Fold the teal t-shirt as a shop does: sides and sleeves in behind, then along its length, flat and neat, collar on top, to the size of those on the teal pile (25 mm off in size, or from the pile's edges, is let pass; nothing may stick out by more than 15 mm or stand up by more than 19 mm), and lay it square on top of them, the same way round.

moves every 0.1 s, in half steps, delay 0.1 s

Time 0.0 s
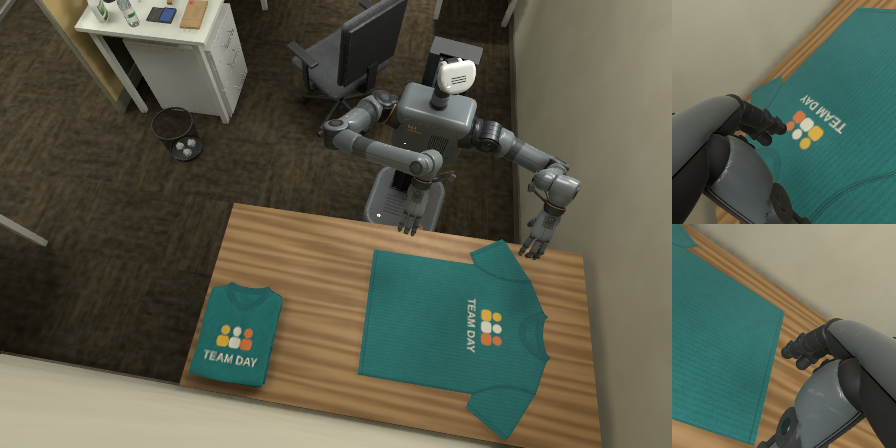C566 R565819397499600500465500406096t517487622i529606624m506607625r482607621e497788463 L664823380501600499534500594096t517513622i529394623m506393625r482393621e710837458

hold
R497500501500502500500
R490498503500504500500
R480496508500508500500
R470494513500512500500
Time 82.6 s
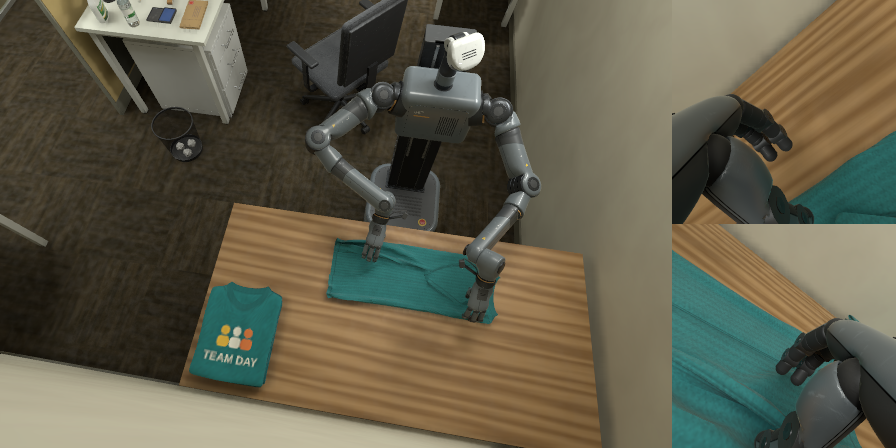C566 R536883389492597476468474409058t517510623i527584625m506584625r484584621e480806470 L619864329500600500517500599057t517490624i527417625m506416625r484417621e670822431

R500510500
R500506500
hold
hold
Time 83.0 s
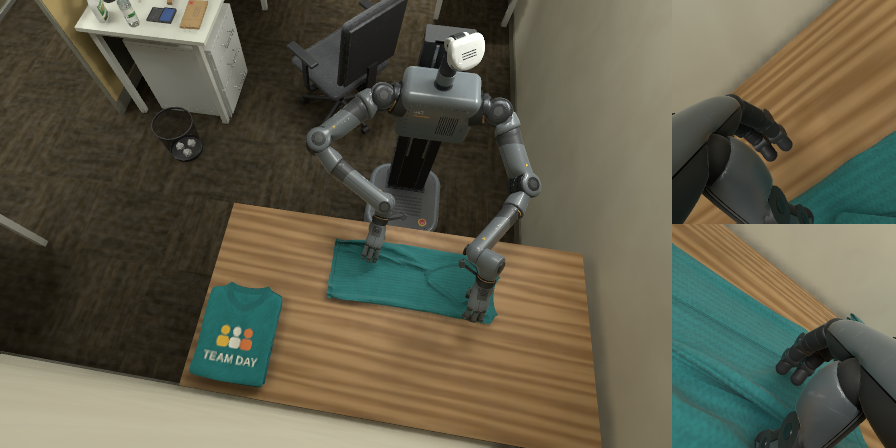C566 R536885389492597476468474409058t517510623i527584625m506584625r484584621e480807469 L619864329500600500517500599057t517490624i527417625m506416625r484417621e670822431

R499500497
R498500493
R498502489
R495502483
R490502480
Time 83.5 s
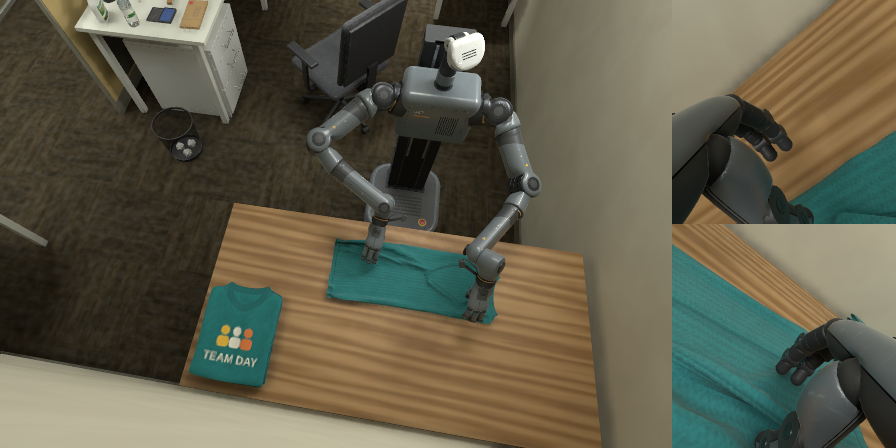C566 R536885388492597476468474409058t517510623i527584625m506584625r484584621e481807469 L619864329500600500517500599057t517490624i527417625m506416625r484417621e670822431

R486502478
R481502476
R476500477
R473500482t500500501
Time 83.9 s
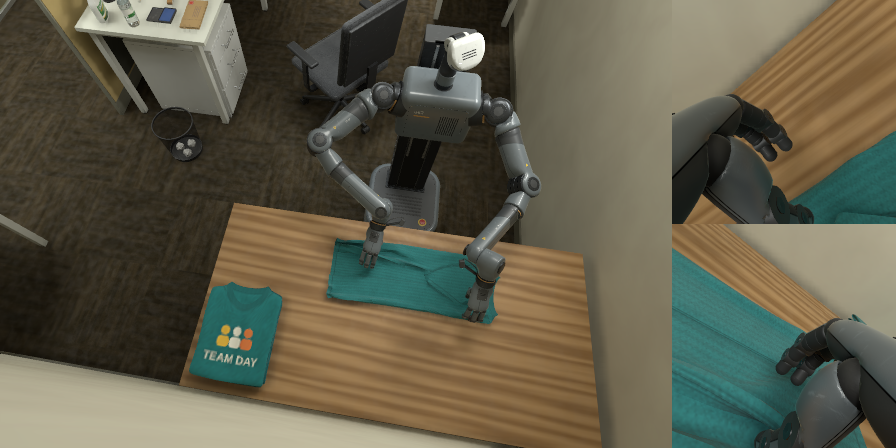C566 R533886383492597476468474409058t517510623i527584625m506584625r484584621e481807468 L619864329500600500517500599057t517490624i527417625m506416625r484417621e670822431

R471500486
R471500492
R470500494
R470502496t499501500
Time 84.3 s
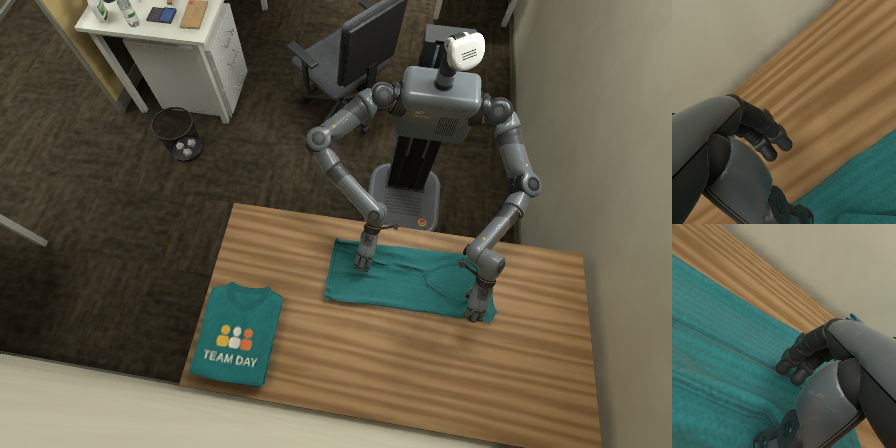C566 R527885379492597476468474409058t517509624i527584625m506584625r484584621e480806469 L619864329500600500517500599057t517490624i527417625m506416625r484417621e670822431

R469500498
R468500499
R468500501
R470500502t499501499
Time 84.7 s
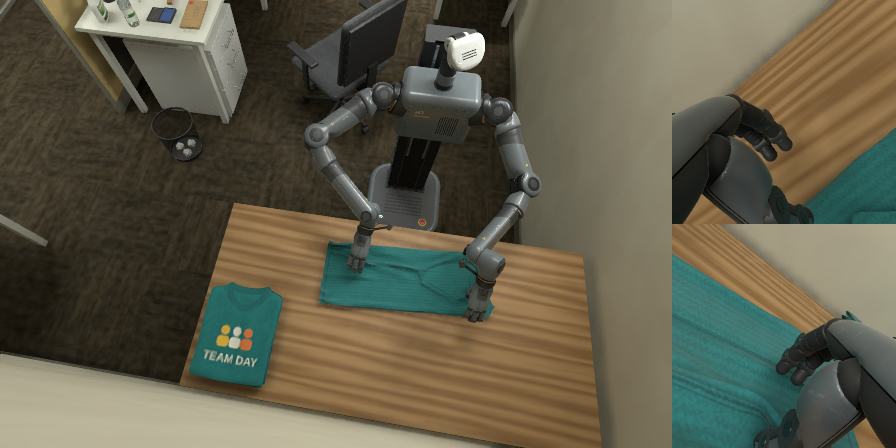C566 R521885379492597476468474409058t517510624i527584625m506584625r484584621e478805472 L619864329500600500517500599057t517490624i527417625m506416625r484417621e670822431

R478500503
R484500503
R491500501
Rt500499500
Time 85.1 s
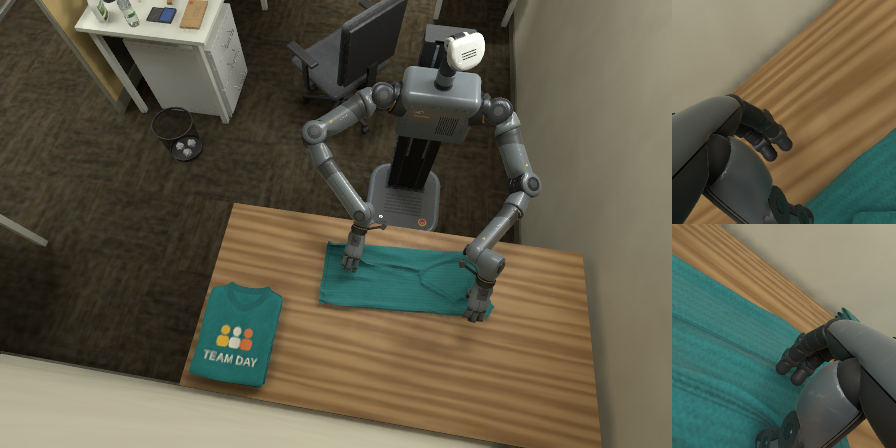C566 R515885379491597476468474409057t516511623i527584625m506584625r484584621e476803474 L619864329500600500517500599057t517490624i527417625m506416625r484417621e670822431

hold
R500500500
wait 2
R500494500
R500486500503502499500
R500470500504502499500
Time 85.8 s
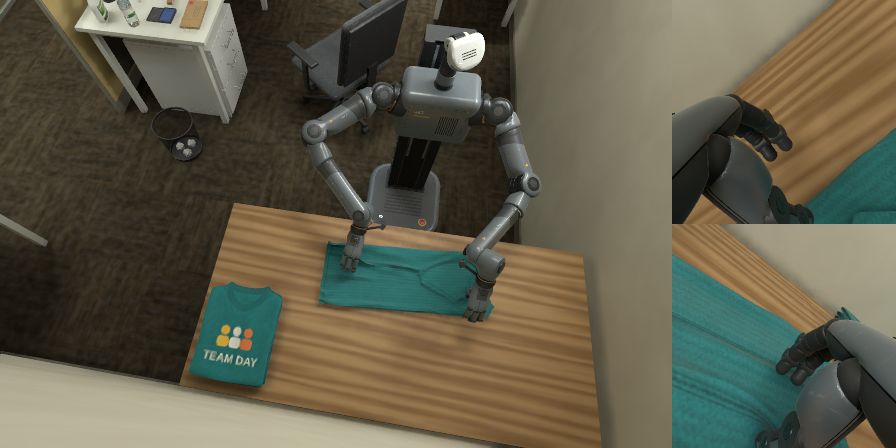C566 R515885379491597476468474409057t516510623i527584625m506584625r484584621e476803475 L619864329500600500517500599057t517490624i527417625m506416625r484417621e670822431

R500458500505500498500
R499448502508500496500
R497444503510498497500
R492440506510498497500
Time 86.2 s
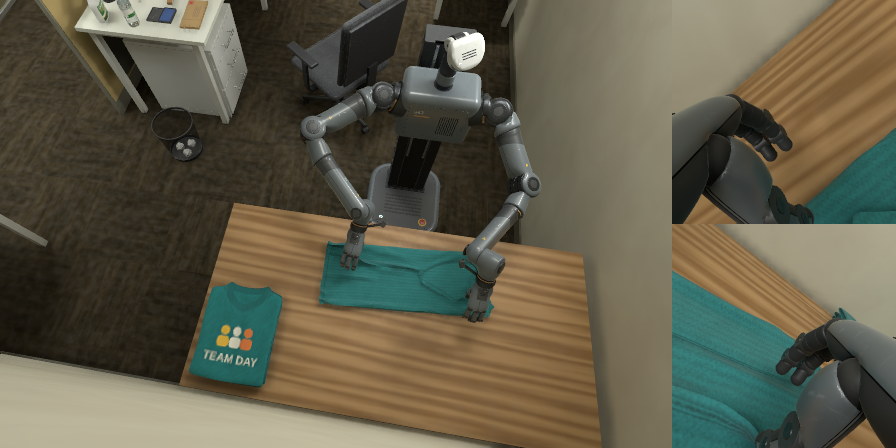C566 R515877380493598480467479408057t516510623i527584625m506584625r484584621e475798476 L619864329500600500517500599057t517490624i527417625m506416625r484417621e670822431

R486442510510496495500
R478444515510494495500
R470444519510494497500
R465448526510492497500
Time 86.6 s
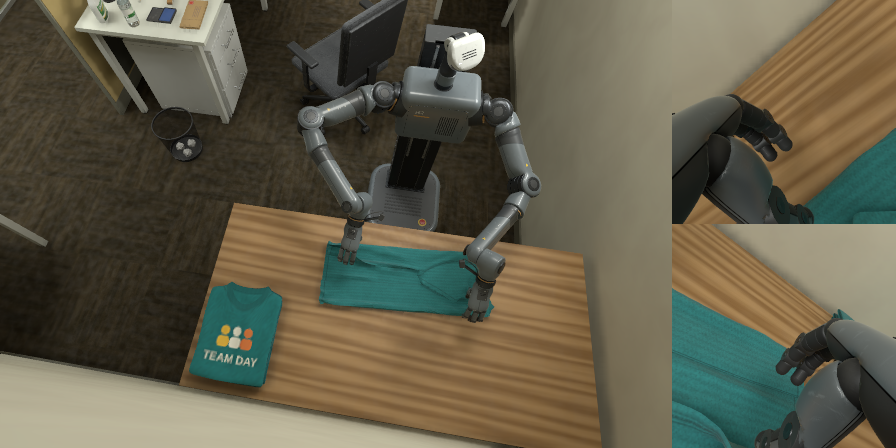C566 R512865382496599487469487406058t516510623i527584625m506584625r484584621e473791481 L619864329500600500517500599057t517490624i527417625m506416625r484417621e670822431

R460450528510490497500
R454454533510490497500
R450456533510490497500
R453464532507488498500
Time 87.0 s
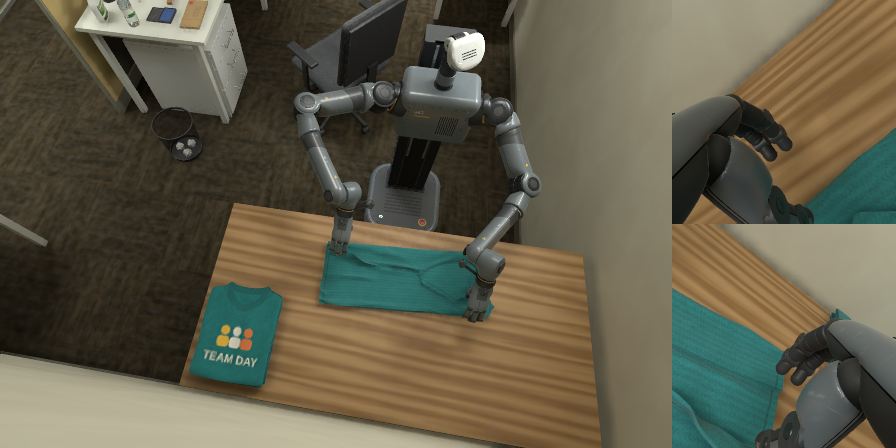C566 R503854388498600494475494403058t516510623i527584625m506584625r484584621e469784491 L619864329500600500517500599057t517490624i527417625m506416625r484417621e670822431

R458472528507490498500
R471482522504494499500
R483490513503496499500
R492496506
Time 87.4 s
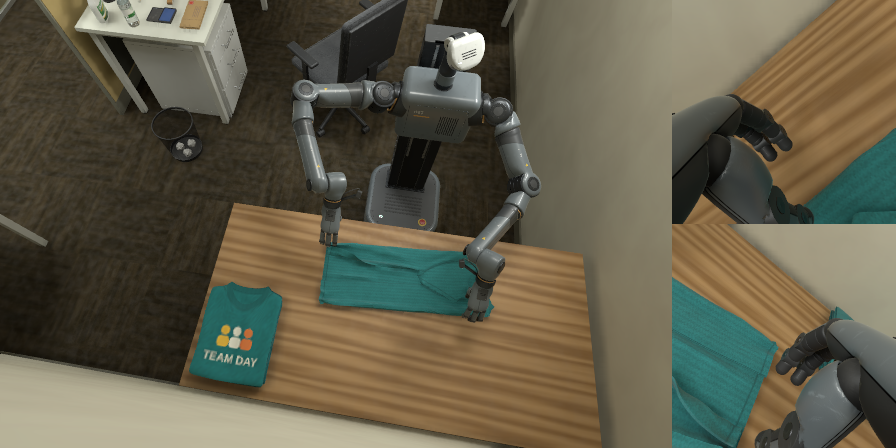C566 R494847395500600499482499402058t516510623i527584625m506584625r484584621e468781500 L619864329500600500517500599057t517490624i527417625m506416625r484417621e670822430

hold
hold
hold
R502504501t500506501i499495500m500494500r501494500
R504508501500498500500t500512501i499489500m500489500r501489500
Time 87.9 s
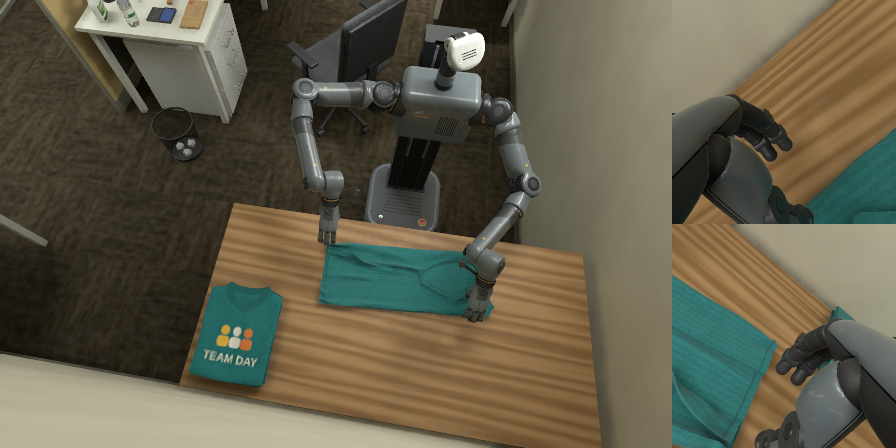C566 R493847395500600500483500401058t516510623i527584625m506584625r484584621e468780501 L619864329500600500517500599057t517490624i527417625m506416625r484417621e670822431

R508516503499496502500t500512500i499488500m500488500r501488500
R509524503497496501500t500510500i499488500m500488500r501488500
R511534504497496501500t500510500i499487500m500487500r501488500
R513540507497496501500t500510500i499487500m500487500r501488500
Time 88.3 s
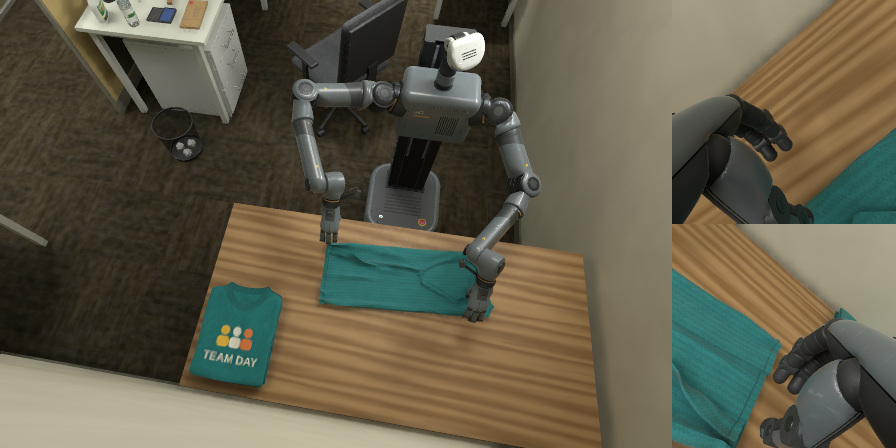C566 R495850395499600499485499401032t516522624i526571625m506571625r485571621e468781501 L619864329500600500517500599057t517490624i527417625m506416625r484417621e670822431

R513542505496496501500t500511500i499494500m500494500r500495500
R513544505496496499500t500505499i500495499m500495499r500495500
R511544504498496499500t500505500
R509546503497496501500t501504498i500495499m500497499
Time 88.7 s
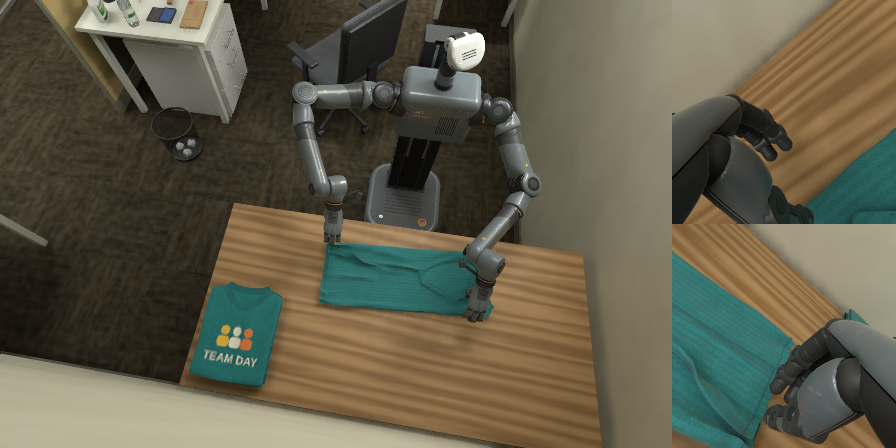C566 R498859397499600496488496401009t516534624i525559625m506559625r486560621e468784500 L619864329500600500517500599057t517490624i527417625m506416625r484417621e670822431

R508546503t500501500i500499500m500499500
R507546505500498500500t501504499i500499500m500499500
R504544501t501509497i500496498m500498499e503510484
R504544501t500499500i500500501m500499500 Le503500499
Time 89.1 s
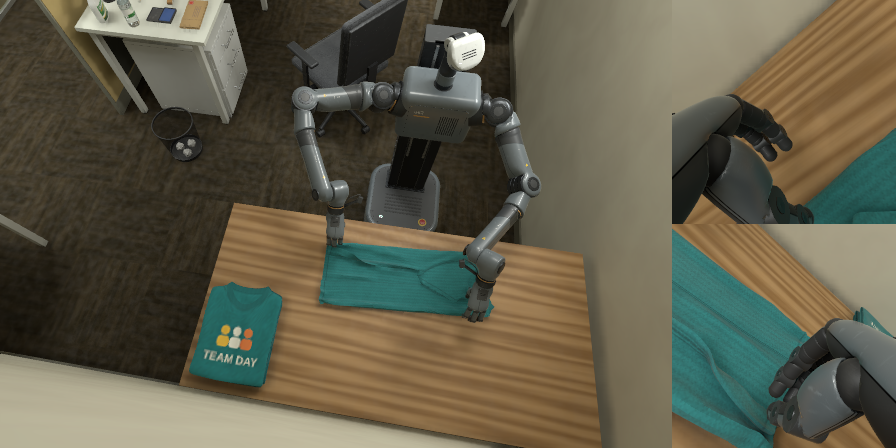C566 R499869397499600495490495401003t517537623i524556624m506557624r486558621e467787498 L619864329500600500517500599057t517490624i527417625m506416625r484417621e670822431

R504542499i500502501m500501501
R502542501t499495502
R501538503m500501500
R499528502
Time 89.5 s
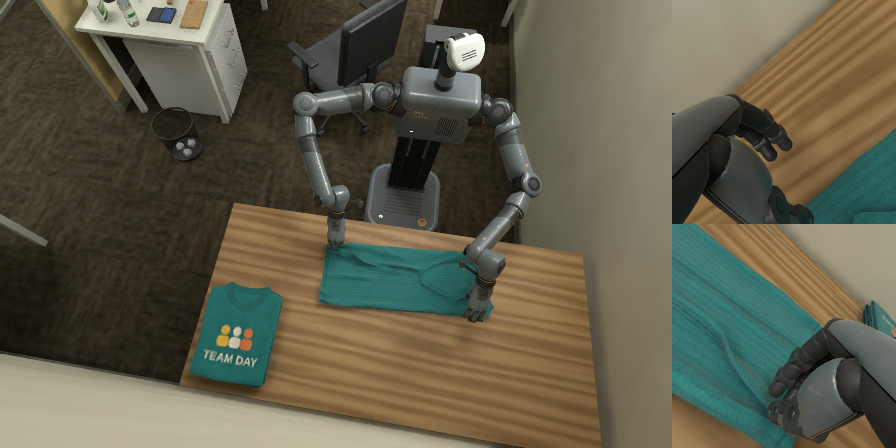C566 R500879397499600496490496401004t517537623i524557625m506557625r486558621e468790494 L619864329500600500517500599057t517490624i527417625m506416625r484417621e671822430

R500520500
R500512500
hold
hold
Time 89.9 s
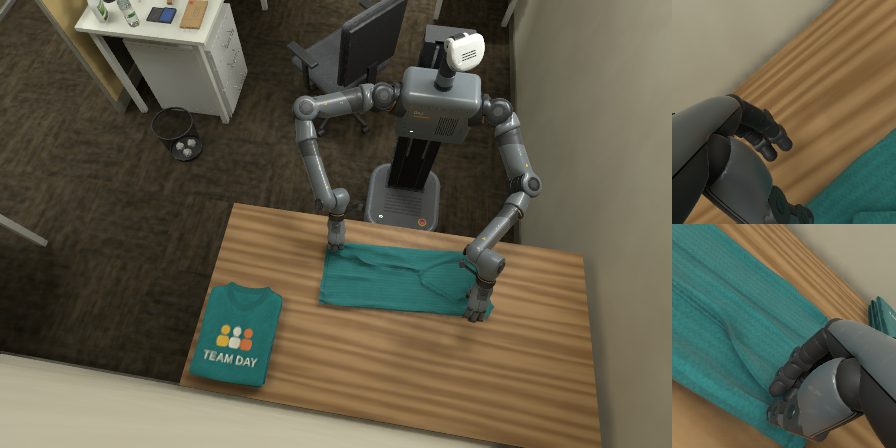C566 R500884397499600495490495401005t517536624i524557625m506557624r486558621e468792492 L619864329500600500517500599057t517490624i527417625m506416625r484417621e671822430

hold
R500506500497500501500
R500510500
R501512503498500499500
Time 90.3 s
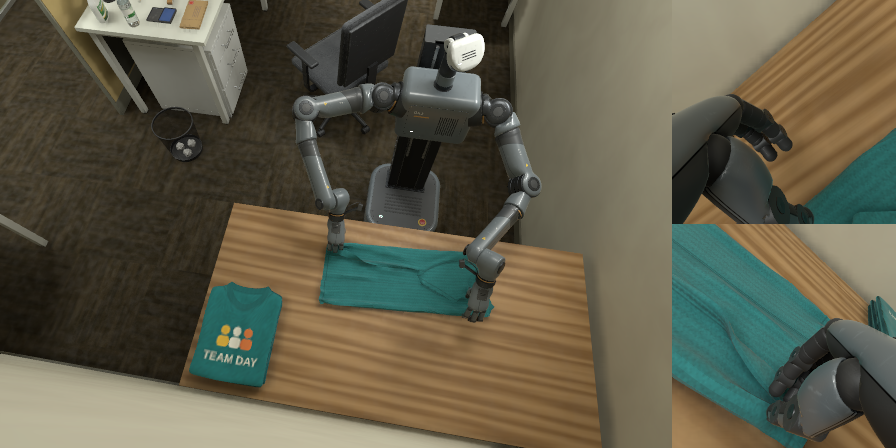C566 R500884397499600495490495401005t517536624i524557625m506557624r486558621e468792492 L619864329500600500517500599057t517490624i527417625m506416625r484417621e670822430

R499512502496500499500
hold
R500504500
R500502500
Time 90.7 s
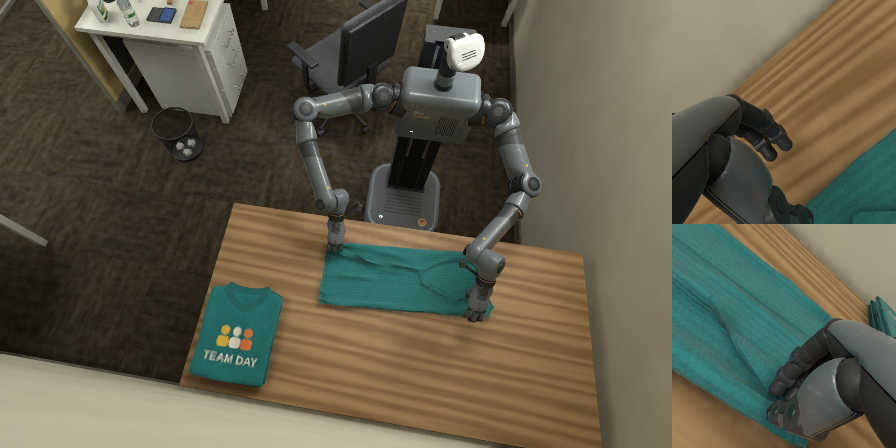C566 R500887398500600493490493401005t516536624i524557625m506557624r486558621e468793492 L619864329500600500517500599057t517490624i527417625m506416625r484417621e670822430

hold
Rt501500500
Ri500501500
Rm500501501
hold
R500502500
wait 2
R500502500
Rm500499500
hold
R500502500
hold
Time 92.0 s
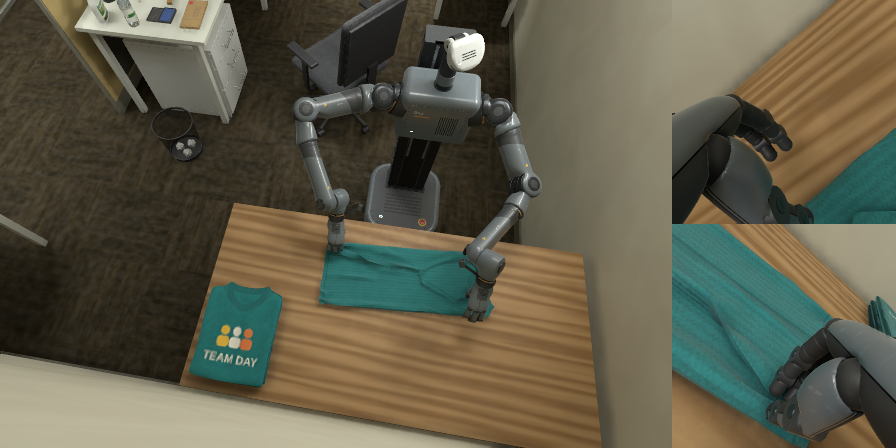C566 R500887398500600493490493401004t517537624i524557624m506557625r486558621e468793492 L619864329500600500517500599057t517490624i527417625m506416625r484417621e670822430

hold
Rt499500500
Rm500501500
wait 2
Ri501506500m500507499r499506499
Ri501507500r499509501
Ri501514503m500513504r499514503
Ri501514503m500514504r499514503
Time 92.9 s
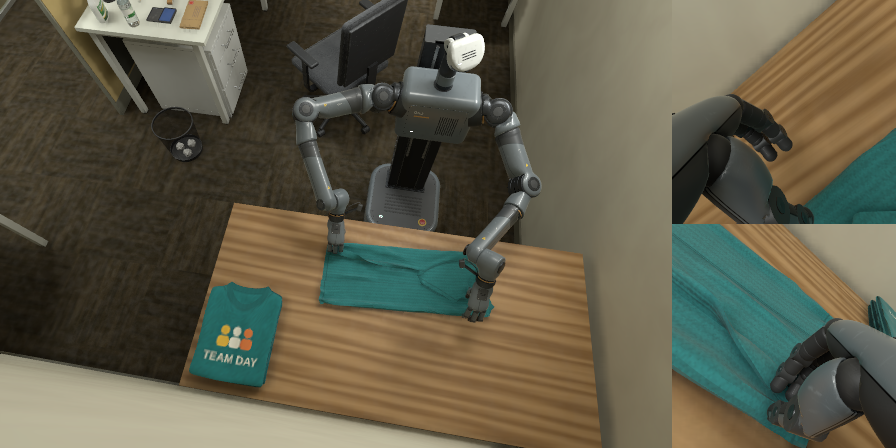C566 R500887398500600493490493401010t516537624i525563624m506563624r486565621e468794492 L619864329500600500517500599057t517490624i527417625m506416625r484417621e670822430

Ri501514502m500514504r499514502
Ri501514500m500515502r499514501
Ri501514500m500515502r499514500
Ri501514499m500515501r499514499
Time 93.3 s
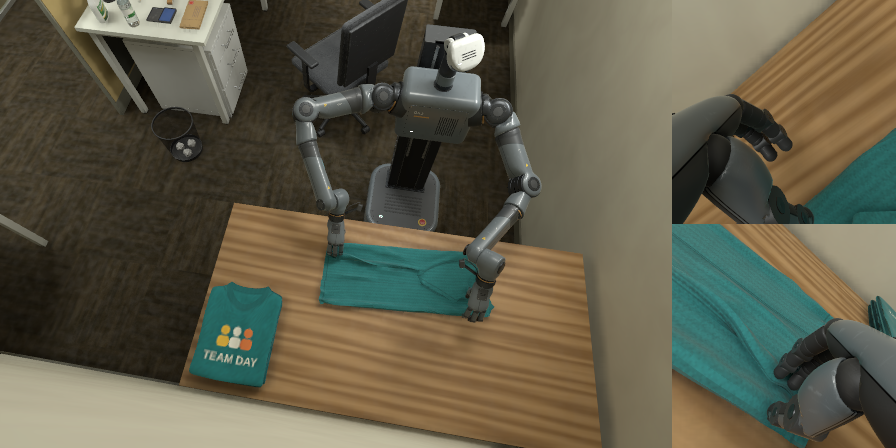C566 R500887398500600493490493401029t516536624i527582627m506582629r484584624e468794492 L619864329500600500517500599057t517490624i527417625m506416625r484417621e670822430

Ri501514498m500515500r499514498
Ri501514497m500515499r499514498
Ri501514496m500515498r499514497
Ri501514496m500513497r499514496
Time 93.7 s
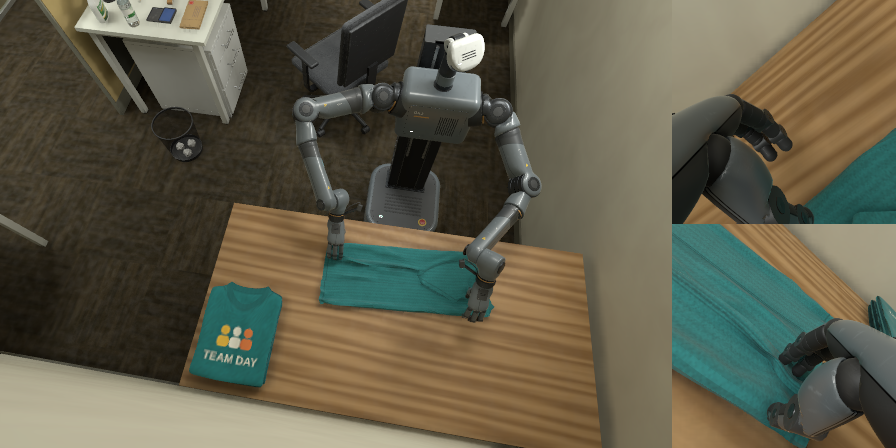C566 R500887398500600493490493401048t516536624i528600625m506602629r483602622e468794492 L619864329500600500517500599057t517490624i527417625m506416625r484417621e670822430

Ri501514495m500511496r499514495
Ri501513494m500510496r499512495
Rm500510496
Rm500509496
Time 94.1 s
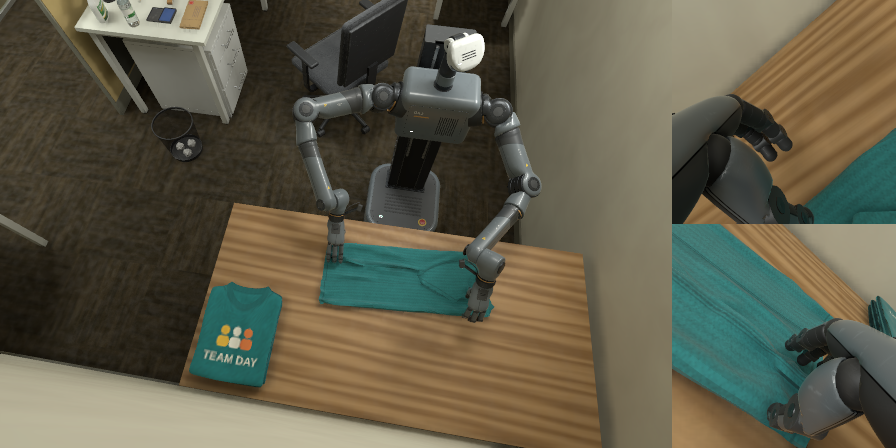C566 R500887398500600493490493401064t516536624i530617619m506616625r481619617e468794492 L619864329500600500517500599057t517490624i527417625m506416625r484417621e670822430

Rm500506497
hold
R500494500
R500484500
